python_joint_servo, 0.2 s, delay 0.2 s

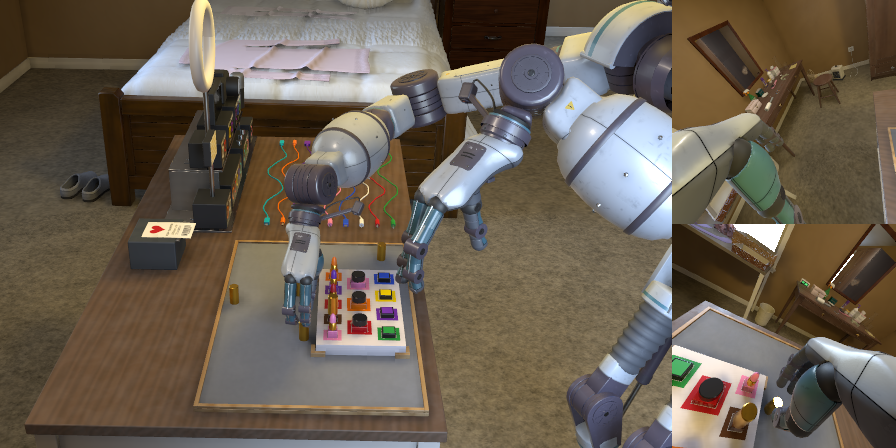R joints 84 48 -74 88 83 -48 -19, 787 -190 77, 0 0 -100, 61 80 0, 32, tips 21 32 153, 33 84 154, 9 84 154. L joints 97 48 -52 109 51 -105 63, 749 258 432, 0 0 -100, -94 -34 0, 119, tips 22 14 152, 30 -130 154, 6 -130 154. Torso joints 487. Camera 1245 1068 962, -34 -82 -46, -93 38 2
right.servo_j([1.463, 0.830, -1.295, 1.530, 1.449, -0.836, -0.335])
right.gripper.move(0.032)
right.move_thumb(0.021, 0.032, 0.153)
right.move_index(0.033, 0.084, 0.154)
right.move_middle(0.009, 0.084, 0.154)
left.servo_j([1.697, 0.836, -0.915, 1.902, 0.895, -1.836, 1.100])
left.gripper.move(0.119)
left.move_thumb(0.022, 0.014, 0.152)
left.move_index(0.030, -0.130, 0.154)
left.move_middle(0.006, -0.130, 0.154)
torso.move(0.487)

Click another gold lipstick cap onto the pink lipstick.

right.servo_j([1.451, 0.821, -1.314, 1.504, 1.452, -0.803, -0.356])
right.gripper.move(0.025)
right.move_thumb(0.021, 0.037, 0.153)
right.move_index(0.033, 0.080, 0.154)
right.move_middle(0.010, 0.079, 0.154)
left.servo_j([1.700, 0.836, -0.914, 1.903, 0.896, -1.838, 1.100])
torso.move(0.486)
